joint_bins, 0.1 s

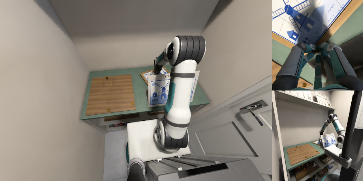R joints 10 33 106 0 41 170, 575 -87 54, 0 0 -100, -100 -1 0, 22, tips 0 -20 146, 16 -8 146, 11 14 146, -10 17 146, -20 -4 146. Torso joints 644. Base. Head -8 56. Camera 13 177 778, 55 -8 -83, -13 -99 0

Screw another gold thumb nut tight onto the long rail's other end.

125 125 129 128 129 128 58 128 125 128 131 127 128 130 130 128 125 130 128 125 126 128 128 128 128 128 128 128
